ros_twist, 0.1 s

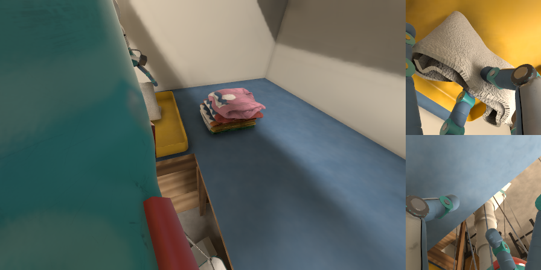R 270 -303 397, 1 0 -100, -97 24 -1, 44, tips 0 -29 123, 92 0 112, 0 29 123, -96 0 108. L 146 622 176, 2 9 -100, -23 -97 -9, 4, tips 0 19 121, 77 0 122, 0 2 123, -83 0 119. Base. Head 59 43. Camera 118 71 386, 37 63 -68, 86 -51 0

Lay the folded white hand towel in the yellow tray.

right_twist: {linear: {x: 0.000, y: 0.000, z: 0.000}, angular: {x: 0.00, y: 0.00, z: 0.00}}
right_gripper: {position: 0.044}
right_thumb: {thumb_x: 0.000, thumb_y: 0.000, thumb_z: 0.000}
right_index: {index_x: 0.000, index_y: 0.000, index_z: 0.000}
right_middle: {middle_x: 0.000, middle_y: 0.000, middle_z: 0.000}
right_ring: {ring_x: 0.000, ring_y: 0.000, ring_z: 0.000}
left_twist: {linear: {x: -0.022, y: -0.075, z: -0.081}, angular: {x: 0.00, y: 0.00, z: 0.00}}
left_gripper: {position: 0.000}
left_thumb: {thumb_x: 0.000, thumb_y: 0.000, thumb_z: 0.000}
left_index: {index_x: 0.000, index_y: 0.000, index_z: 0.000}
left_middle: {middle_x: 0.000, middle_y: 0.000, middle_z: 0.000}
left_ring: {ring_x: 0.000, ring_y: 0.000, ring_z: 0.000}
cmd_vel: {linear: {x: 0.000, y: 0.000}, angular: {z: 0.00}}
head: {pan: 0.00, tilt: 0.00}
